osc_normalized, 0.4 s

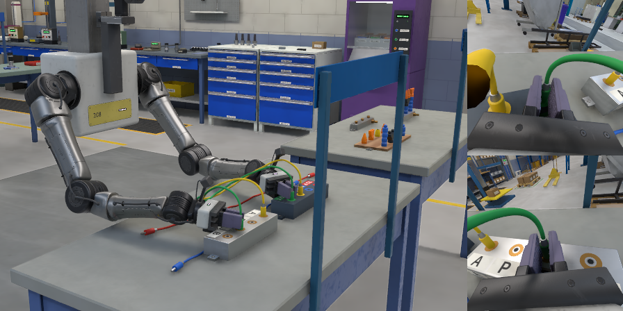R 763 -208 896, 94 32 -10, 32 -95 0, 14. L 761 95 895, 91 -40 -11, -40 -92 0, 14. Base. Camera 1564 -1448 1460, -53 81 -25, 83 55 1

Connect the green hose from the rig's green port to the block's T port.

[0.000, 0.000, 0.000, 0.000, 0.000, 0.000, 0.44, 0.000, 0.004, 0.000, 0.003, -0.006, 0.002, 0.44, 0.000, 0.000, 0.000]
